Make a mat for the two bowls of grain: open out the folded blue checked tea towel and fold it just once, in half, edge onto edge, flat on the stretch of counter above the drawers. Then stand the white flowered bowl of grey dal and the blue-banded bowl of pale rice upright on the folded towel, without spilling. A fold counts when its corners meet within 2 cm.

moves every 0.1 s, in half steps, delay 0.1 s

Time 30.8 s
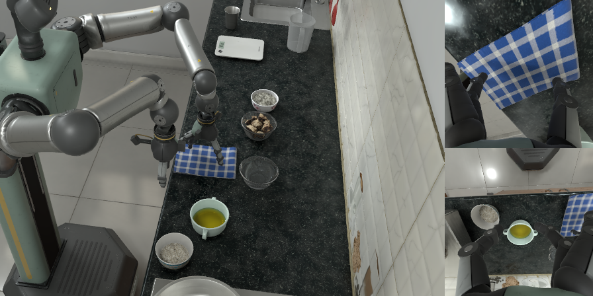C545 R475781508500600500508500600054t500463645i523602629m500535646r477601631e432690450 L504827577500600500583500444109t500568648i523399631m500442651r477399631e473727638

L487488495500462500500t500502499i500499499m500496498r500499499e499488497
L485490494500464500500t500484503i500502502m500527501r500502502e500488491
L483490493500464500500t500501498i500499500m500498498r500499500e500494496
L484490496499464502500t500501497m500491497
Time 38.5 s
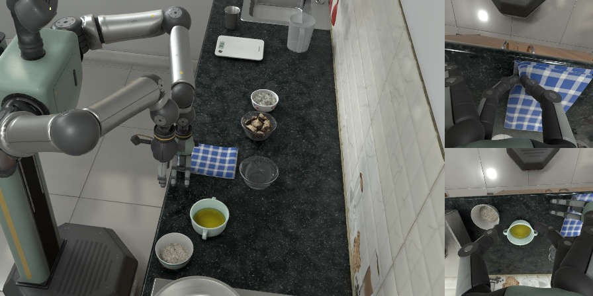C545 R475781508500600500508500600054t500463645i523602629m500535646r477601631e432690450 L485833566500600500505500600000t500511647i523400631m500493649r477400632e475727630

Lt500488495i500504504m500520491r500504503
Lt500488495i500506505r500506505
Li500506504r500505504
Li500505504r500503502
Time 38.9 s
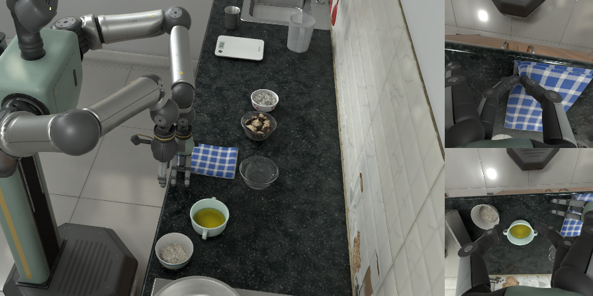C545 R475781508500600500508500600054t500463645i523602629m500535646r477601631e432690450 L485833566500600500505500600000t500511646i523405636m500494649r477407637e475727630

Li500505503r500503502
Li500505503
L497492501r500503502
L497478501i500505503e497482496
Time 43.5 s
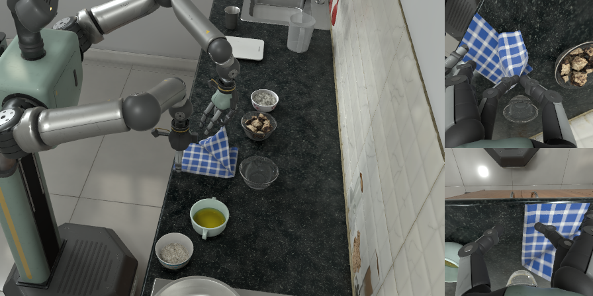C545 R483821560500600500506500600054t500463645i523602629m500535646r477601631e460714497 L520804593500600501585500553000t500511646i523422645m500494649r477413641e467706640

R500522521499508497500t500504500m500498501e504518530
R500524521499506497500t500503500m500497500e502514529
R499522518500506500500t500514497i500496504m500479494r500500499
R498522512t500501500i500499500m500499500r500502498
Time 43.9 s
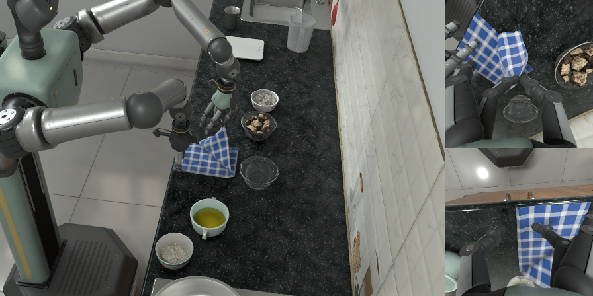C545 R484827564500600500512500599043t500468645i523603629m500529646r477600631e461718503 L520804593500600501585500553000t500511646i523422645m500494649r477413641e467706640

R497522505t500502500m500498500
R497524501t500497501i500502498m500509503
R498520499t500498501
R498512499r500504496
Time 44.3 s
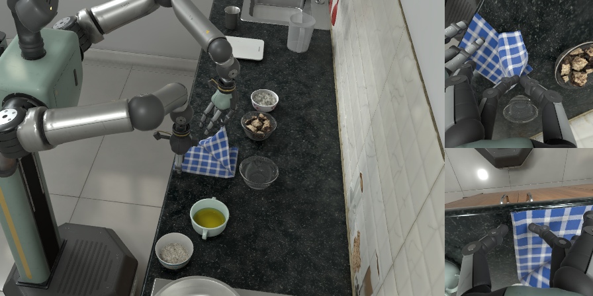C545 R484832566500600500513500599036t500472644i523602629m500526646r477599632e462722506 L520804593500600501585500553000t500511646i523422645m500494649r477413641e467706640

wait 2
R496502498
hold
R496502498500502500500m500502501
Rm500503501
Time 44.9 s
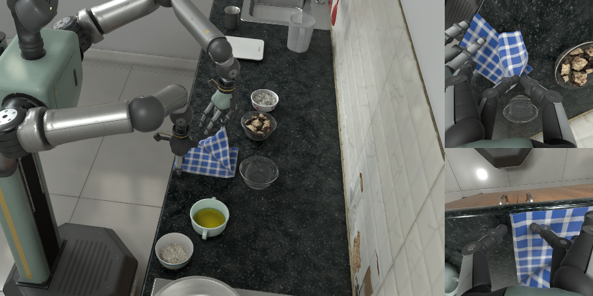C545 R484833566500600500513500599038t500470645i523603629m500527646r477599633e462723506 L520804593500600501585500553000t500511646i523422645m500494649r477413641e467706640

R496502498500500500500
hold
Rt500502500m500501501
Rt500505500m500497501
hold
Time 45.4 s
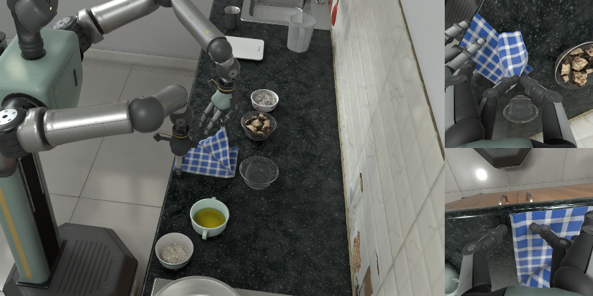C545 R484833566500600500514499599037t500471645i523603629m500526646r477599633e462723505 L520804593500600501585500553000t500511646i523422645m500494649r477413641e467706640

Rt500505500m500496501
R497502496t500505500m500496500
Rt500505500m500496500
Rt500505500m500496500
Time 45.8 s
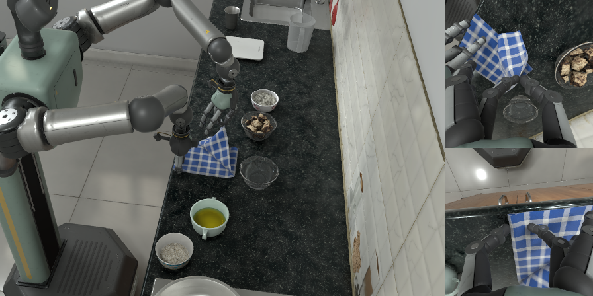C545 R484833566500600501513499599028t500477645i523603629m500522646r477599633e462723505 L520804593500600501585500553000t500511646i523422645m500494649r477413641e467706640

Rt500505500
Rt500505500m500497501
Rt500505500m500497501
Rt500505500m500497501
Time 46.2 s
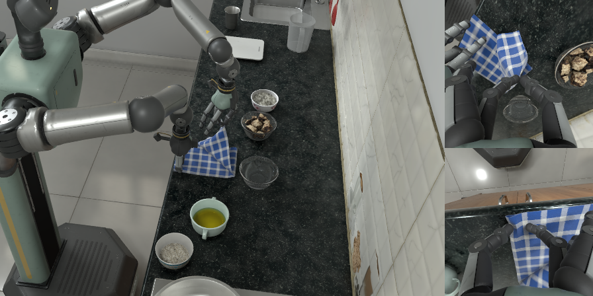C545 R484833566500600501513499599019t500482645i523603629m500519646r477599633e462723505 L520804593500600501585500553000t500511646i523422645m500494649r477413641e467706640

Rt500505500m500496500
Rt500505500m500496500
Rt500505500m500496501
Rt500505500
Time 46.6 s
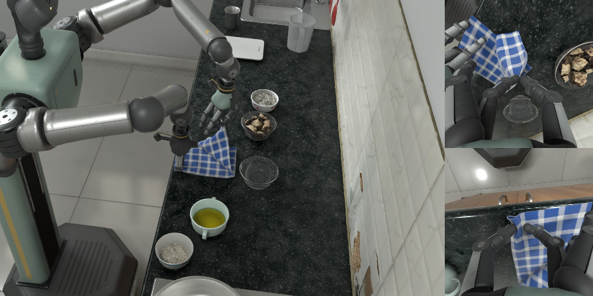C545 R484833566500600500513500599010t500487645i523603629m500515646r477599633e462723505 L520804593500600501585500553000t500511646i523422645m500494649r477413641e467706640

Rt500505500m500497501
Rt500505500m500496500
Rt500505500m500495500
Rt500505500m500495500
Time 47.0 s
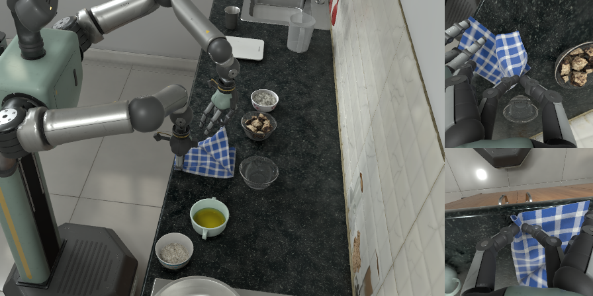C545 R484833566500600500513500599001t500492645i523603629m500511646r477599633e462723506 L520804593500600501585500553000t500511646i523422645m500494649r477413641e467706640

Rt500505500m500501500
Rt500502499m500498499
Rt500506497i500497502m500492497r500503498
Rt500508496i500494505m500486495r500499501
Rt500509495i500494505m500485494r500495504
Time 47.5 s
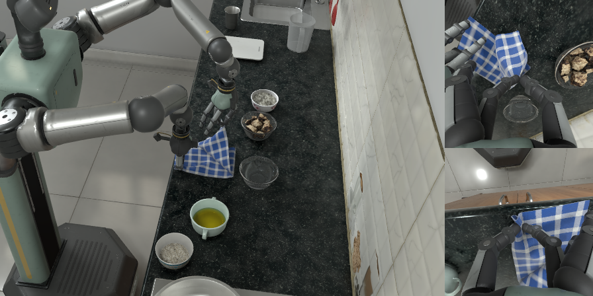C545 R484833566500600500513500599000t500494645i523602629m500512647r477599632e462723506 L520804593500600501585500553000t500511646i523422645m500494649r477413641e467706640

Ri500494505m500485494r500493506
Ri500494505r500493505
Ri500493505r500494504
Ri500493504
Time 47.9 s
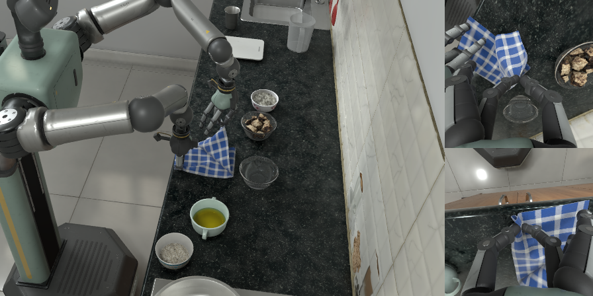C545 R484833566500600500513500599000t500494645i523595635m500511646r477593637e462723506 L520804593500600501585500553000t500511646i523422645m500494649r477413641e467706640

Ri500493504
R497500496i500493504r500502498
R497490496i500493504
R496478498i500493504
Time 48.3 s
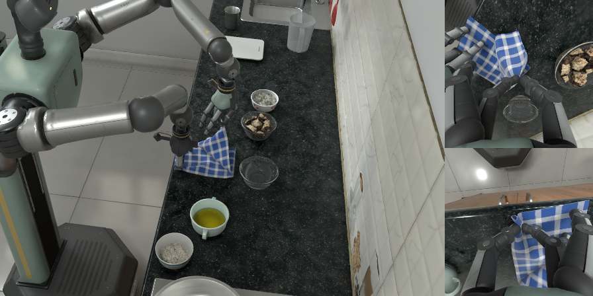C545 R484833566500600500513500599000t500494645i523588640m500511646r477585642e462723506 L520804593500600501585500553000t500511646i523422645m500494649r477413641e467706640

R496470498i500493503
R496470498
R499480497
Ri500499501
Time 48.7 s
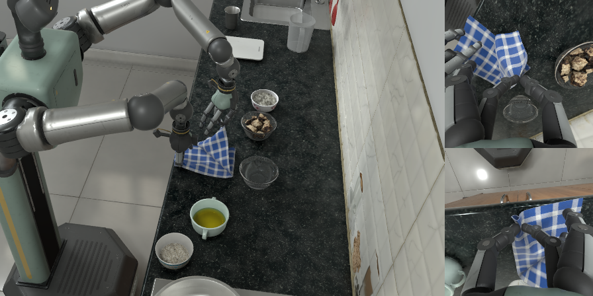C545 R484828566500600500513500599000t500494645i523578644m500511646r477584643e461720504 L520804593500600501585500553000t500511646i523422645m500494649r477413641e467706640

hold
hold
hold
hold
R499486493501486498500 L493492512500508500500
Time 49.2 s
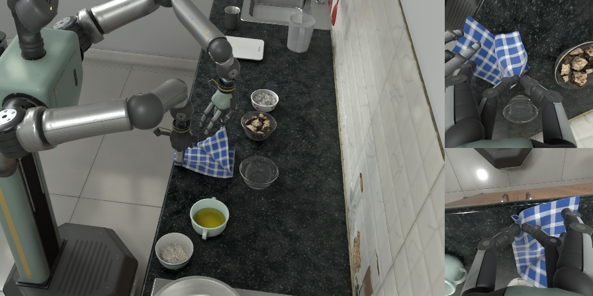C545 R484827566500600500513500599000t500494645i523578645m500511646r477584643e461720504 L520804593500600501585500553000t500511646i523422645m500494649r477413641e467706640

R502472488504472497500 L489488528500514500500
R503464486505466498500 L488484534498518499500
R503464486505464498500e491464479 L488484534500518500500
R504464484504464497500 L490484535500518500500
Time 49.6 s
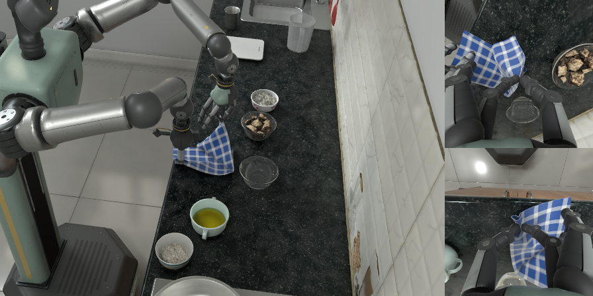C545 R485822564501600502497498600000t500494645i523577645m500511646r477584643e460715501 L519802598500600500589500545000t500511646i523422645m500494649r477413641e465705645

R505464482504464497500 L490486535500520500500
R505466482504464497500 L490486535500518500500
R502466483504464497500 L487484536502518501500
R501468482504464497500 L485486535501518503500
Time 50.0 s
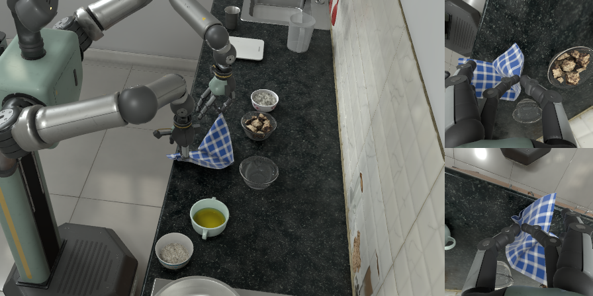C545 R486816561502600505473496596000t500494645i523577645m500511646r477584643e458708496 L517800605500600500594500534000t500511646i523422645m500494649r477413641e461702651

R500468484504464497500t500509496 L483486534501518503500
R499470486504464497500 L482488536500516504500e485490515
R499474486504464497500 L482490538500516504500e486490513
R498474483505464496500 L478492536501516507500
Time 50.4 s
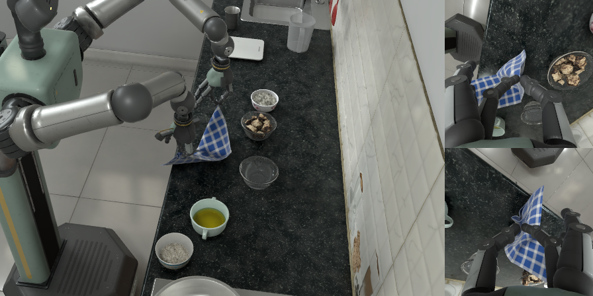C545 R487808558502600509444494583000t500494645i523577645m500511647r477584643e455702491 L514797614498600500598502519000t500511646i523422645m500495649r477413641e457700656

R497474485505464496500 L475492537501514507500
R495478484505466496500e487478482 L474492536500512509500
R493480484505466496500 L471496536500514512500
R493480484503464495500 L470498538499514513500
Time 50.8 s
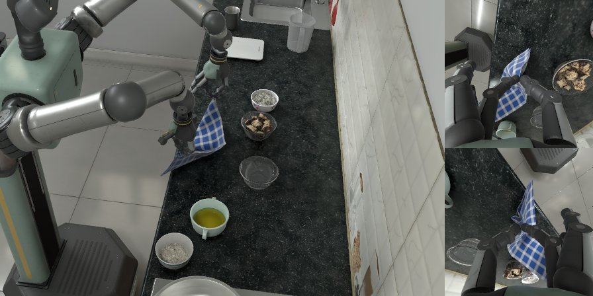C545 R486803555503599513424494564000t500494645i523577645m500511647r477584643e452697486 L509796623492600500599508508000t500511646i523422645m500495649r477413641e454699660

R492480486503464495500 L467498539499512513500
R489482487506466494500 L467498539501510514500
R484484487506468494500 L465498538501512514500
R483486486503468495500 L465498535501512514500
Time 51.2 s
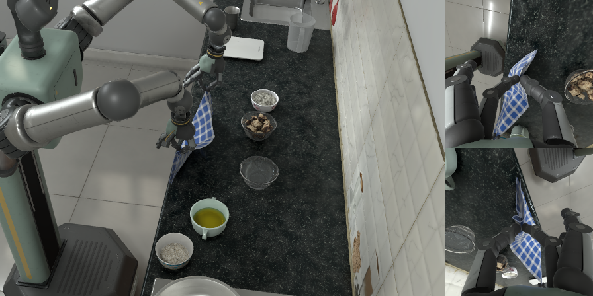C545 R485799553503599516409496542000t500494645i523577645m500511647r477584643e449693481 L503796632482598501598518499000t500511646i523422645m500495649r477413641e452699662

R482486488503470495500 L461498533501510514500
R475488491504474497500 L458500531501508514500
R470490493504478497500e486486488 L454500525499508513500
R461492497502484496500e487486491 L449500518500504512500
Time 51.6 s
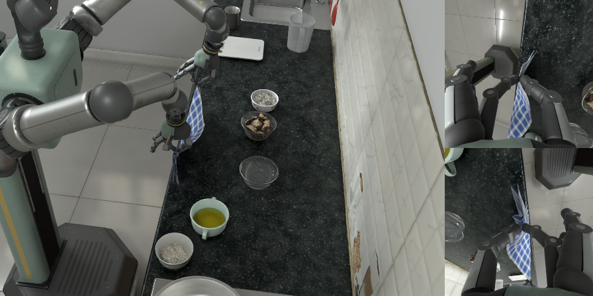C545 R482797550503598519403499523000t500494645i523577645m500511647r477584643e446691476 L496796639473596503596528492000t500511646i523422645m500495649r477413641e450698664

R453494499501490498500e490492490 L445500513502502513500
R444498501e493494492 L441500508502502513500
R442504502500498500500 L440504506502500513500
R452514504 L455514503501500510500
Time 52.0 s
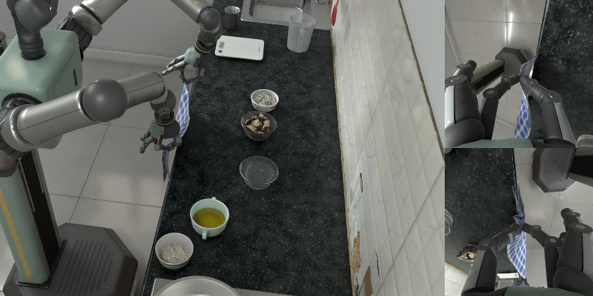C545 R471796550502598521401500512000t500494645i523577645m500511647r477584643e443688474 L483796643463593504592538489000t500511646i523422645m500495649r477413641e447699668

R469528503 L470528501501500507500
R486542501 L485542499
R496550498 L496548498
R499548497 L498546499
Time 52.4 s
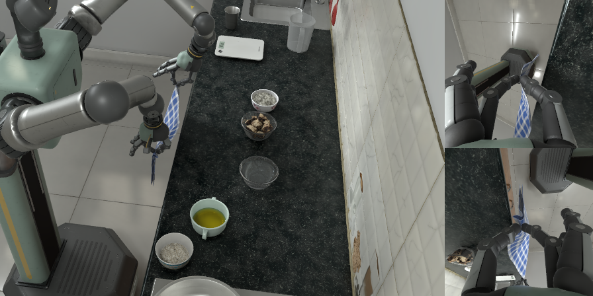C545 R464802551502598521401500512000t500494645i523577645m500511647r477584643e446690475 L476802644458591505590542489000t500511646i523422645m500495649r477413641e447702670

R497540496 L498540499
R495522497 L496522498
hold
hold
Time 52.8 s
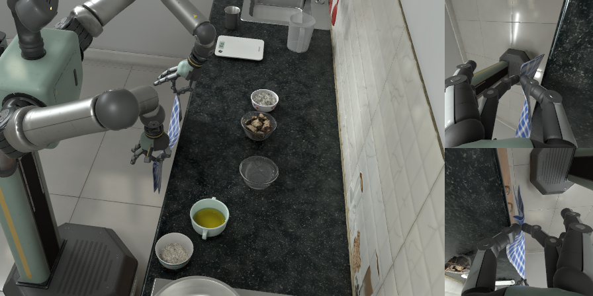C545 R465810551502598521401500512000t500494645i523577645m500511647r477584643e450696476 L476811644458590505590543489000t500511646i523422645m500495649r477413641e450706670

hold
hold
hold
hold
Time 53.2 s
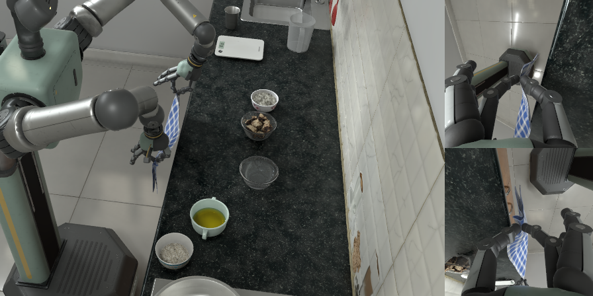C545 R464810551502598521401500512000t500494645i523577645m500511647r477584643e450696476 L476811644458591505590542489000t500511646i523422645m500495649r477413641e450706670

L496498498
hold
hold
hold
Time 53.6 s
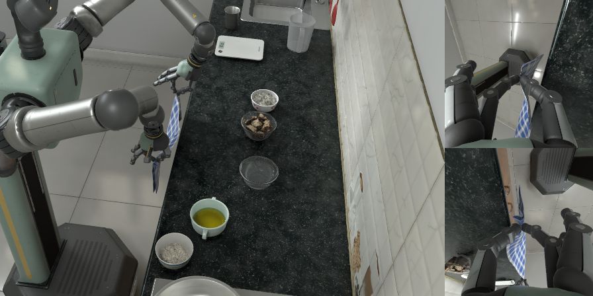C545 R464810551502598521401500512000t500494645i523577645m500511647r477584643e450696476 L476811644458591505590543489000t500511646i523422645m500495649r477413641e450706670

hold
hold
hold
hold
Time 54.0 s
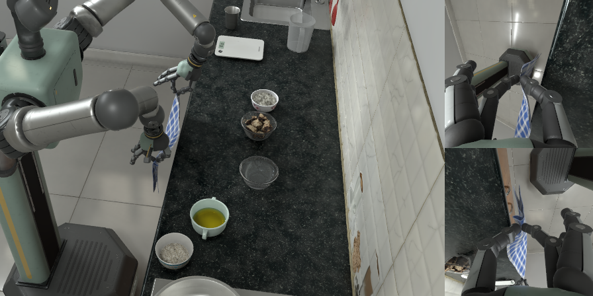C545 R464810551502598521401500512000t500494645i523577645m500511647r477584643e450696476 L476811644458591505590543489000t500511646i523422645m500495649r477413641e450706670

hold
hold
hold
hold
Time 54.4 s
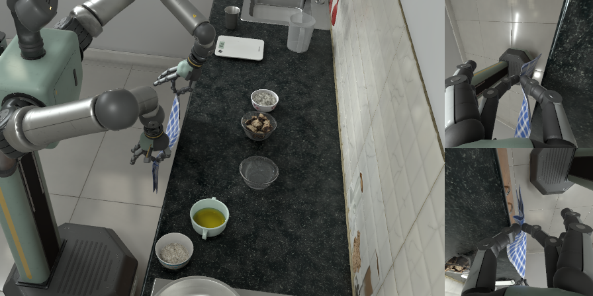C545 R464810551502598521401500512000t500494645i523577645m500511647r477584643e450696476 L476811644458591505590543490000t500511646i523422645m500495649r477413641e450706670

hold
hold
hold
hold
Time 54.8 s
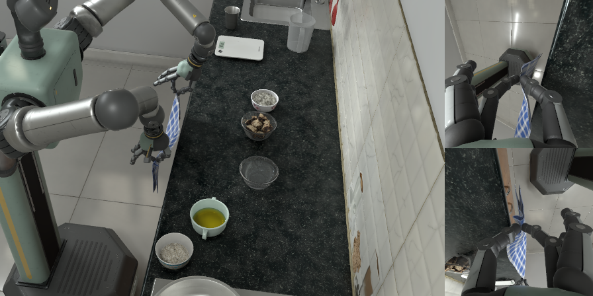C545 R464810551502598521401500512000t500494645i523577645m500511647r477584643e450696476 L476811644458591505590543490000t500511646i523422645m500495649r477413641e450706670

hold
hold
hold
hold
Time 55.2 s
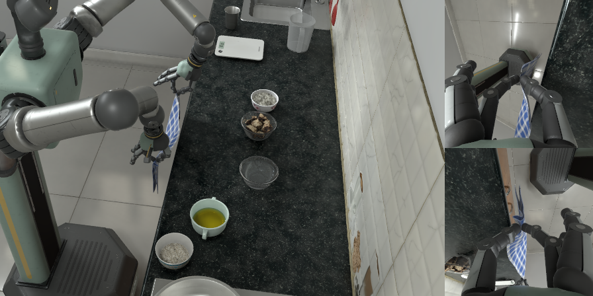C545 R464810551502598521401500512000t500494645i523577645m500511647r477584643e450696476 L476811644458591505590543489000t500511646i523422645m500495649r477413641e450706670

R517506498e503504506 L517506498
R536512497e509510509 L535514499
R549518497e513518509 L551520498
R557520497e514522512 L558522498
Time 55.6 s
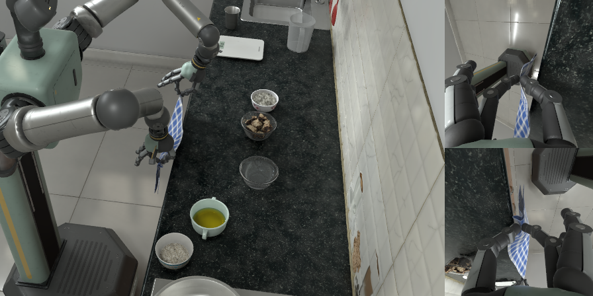C545 R470812551502598521401500512000t500494645i523577645m500511647r477584643e450697477 L481813644458590505590543490000t500511646i523422645m500495649r477413641e453707667

R557522495 L557522500499500497500
R557520497498500499500 L555520500499500493500
R553520499494500499500 L553520499500500488500
R553518499492500498500 L551520498498500483500
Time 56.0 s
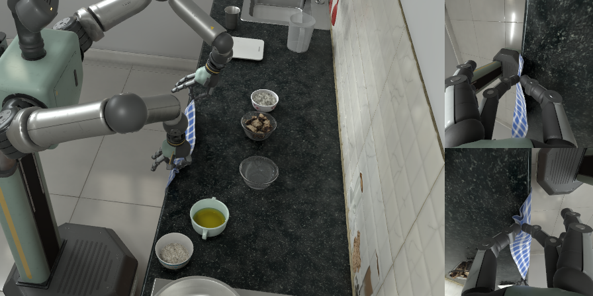C545 R483817550502598519401500512000t500494645i523577645m500511647r477584643e453702480 L495818644460592505591540489000t500511646i523422645m500495649r477413641e460711659

R553520499491500500500 L550520500497500476500e500528516
R553522499488500500500e521536546 L550520500498500471500e491534534
R550520500486500501500e520538550 L548520499497500469500e484536537
R551520498484500500500e518542555 L548520499497500469500e483538539
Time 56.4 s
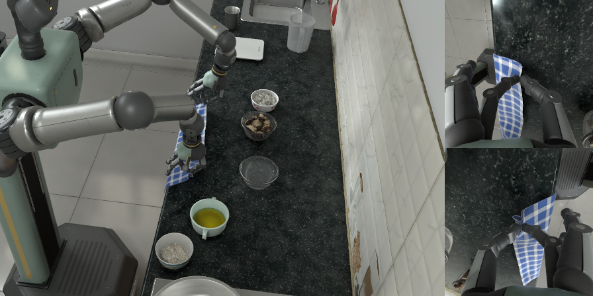C545 R495822550501599511401500512000t500494645i523577645m500511647r477584643e457707489 L507823644477597503597523489000t500511646i523422645m500495649r477413641e460717662

R552520497487500499500e516546554 L548518499498500471500e489536528
R554520498489500499500e514550549 L551518498498500474500e496534516
R555518496491500500500e511552547 L555518496499500481500e513528493
R557516497e510554544 L557516497500500488500e521530478
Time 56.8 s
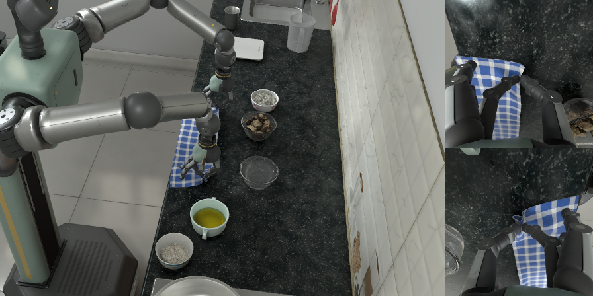C545 R507827550500600502401500512000t500494645i523577645m500511647r477584643e461716499 L518828644497600501599503488000t500511646i523422645m500495649r477413641e458724668

R550514496e507550538 L550514496498500495500e530532466
R539510496e504544530 L539510496
R520504497 L521504495
R504500497
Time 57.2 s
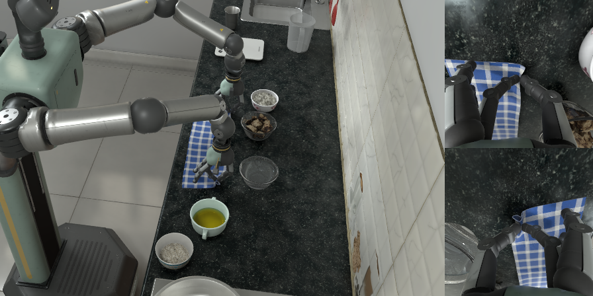C545 R518830549500600500401500512000t500494645i523577645m500511647r477584643e462726507 L529832644500600500599500488000t500511646i523422645m500495649r477413641e462729663

hold
hold
hold
L498498499
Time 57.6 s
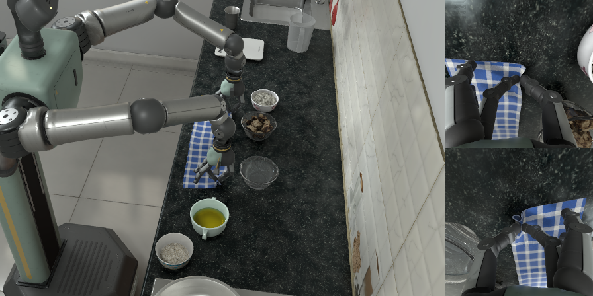C545 R518830549500600500401500512000t500494645i523577645m500511647r477584643e462727507 L529831644500600500599500488000t500511646i523422645m500495649r477413641e463729662

hold
hold
Ri500501499r500503498 Lt500489495m500518491
Rt500501498i500508496m500493496r500511493 Lt500496496i500493497m500508494r500496497
Rt500488500i500514492m500505499r500515489 Lt500507498i500483491m500492497r500489492
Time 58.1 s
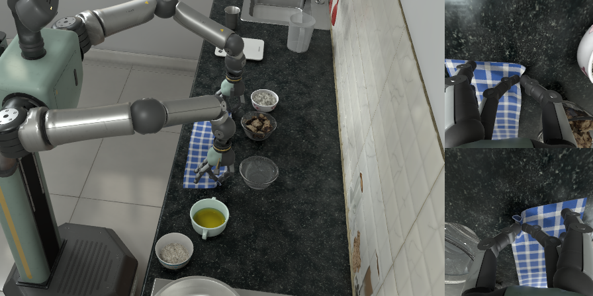C545 R518830549500600500401500512000t500494645i523577645m500511647r477584643e462727507 L529832644500600500599500488000t500511646i523422645m500495649r477413641e463729662

Rt500481500i500519489m500512500r500515489 Lt500514499i500477485m500482498r500490493
Rt500480500i500516489m500515501 Lt500516500m500480500r500491493
Rt500487500i500512491m500510501 Lt500511501m500486501r500494495
Rt500494500 Li500496496m500494500
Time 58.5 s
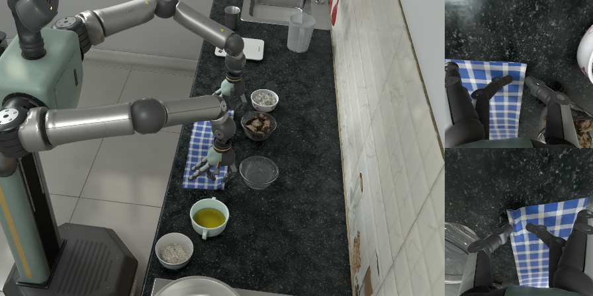C545 R518830549500600500401500512026t500478645i523598633m500522646r477596635e462727507 L529832644500600500599500488026t500522645i523400632m500479647r477402633e463729662

Rr500504497 Lt500502500m500499500r500496496
Ri500504496 Li500499499
Ri500503497r500504496 Lr500498498
Rr500504497 Lr500496496
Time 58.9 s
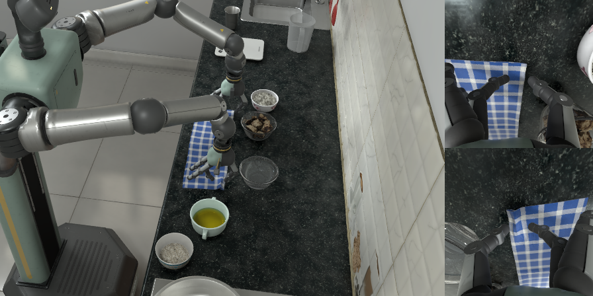C545 R518830549500600500401500512032t500474645i523600631m500524647r477599632e462727507 L529832644500600500599500488032t500526645i523398629m500476647r477401632e463729662

Ri500504497 Lr500496496
hold
R496494498t500498500i500502498m500502500 L496492498t500502500m500498500
R494476499 L494476499
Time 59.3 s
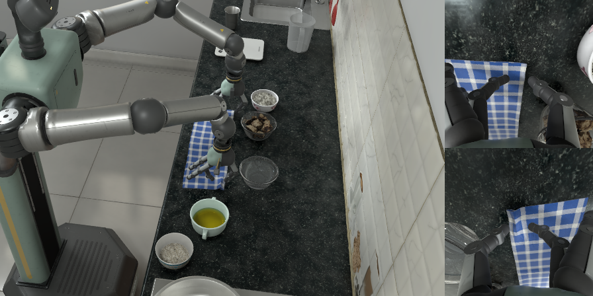C545 R518830549500600500401500512032t500474645i523603629m500524647r477602629e462727507 L529832644500600500599500488032t500526645i523398629m500476647r477401632e463729662

R489458499t500498500m500502500 L491460500
R487450495t500496500m500504500 L486452497500498500500t500504500m500496500
R487450491502502501500t500498500m500502500 L486454492500496500500t500502500m500498500
R489452487504502500500t500495500m500505500 L484462487500492500500t500505500m500496500
